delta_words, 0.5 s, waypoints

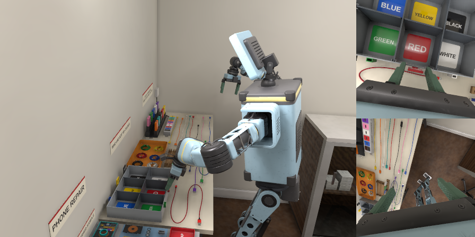R 367 531 1942, -15 98 -9, 91 17 39, 110. L -22 793 1198, -36 93 5, 12 -1 99, 51. Base. Camera 872, 1 35 93, 100 -3 0

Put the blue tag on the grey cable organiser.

R right 0 L right 18 up 44 away 51 tipaway 0 close 3 B500500500
